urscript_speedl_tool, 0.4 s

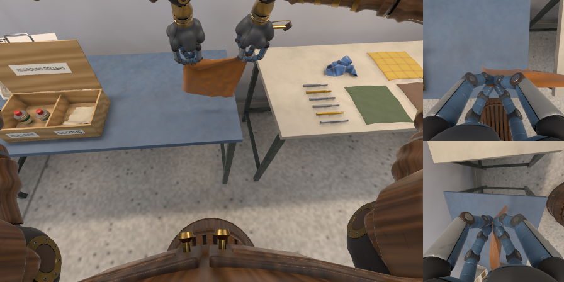R 147 470 690, -2 95 31, -66 22 -72, 5, tips 0 -14 176, 11 1 176, 1 11 176, -12 -2 176. L -90 469 676, -2 95 31, 67 -22 71, 5, tips 0 11 177, 10 2 176, -1 -13 177, -13 2 176. Base. Camera 793, 0 86 51, 100 0 0

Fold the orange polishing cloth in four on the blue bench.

speedl(in_tool([0.026, 0.013, 0.062, 0.04, -0.03, 0.01]), a=5) # right
rq_move(255) # right
set_thumb([0.000, 0.000, 0.000]) # right
set_index([0.000, 0.000, 0.000]) # right
set_middle([0.000, 0.000, 0.000]) # right
set_ring([0.000, 0.000, 0.000]) # right
speedl(in_tool([-0.027, -0.014, 0.063, -0.02, 0.04, -0.01]), a=5) # left
rq_move(255) # left
set_thumb([0.000, 0.000, 0.000]) # left
set_index([0.000, 0.000, 0.000]) # left
set_middle([0.000, 0.000, 0.000]) # left
set_ring([0.000, 0.000, 0.000]) # left
set_base([0.000, 0.000, 0.000])
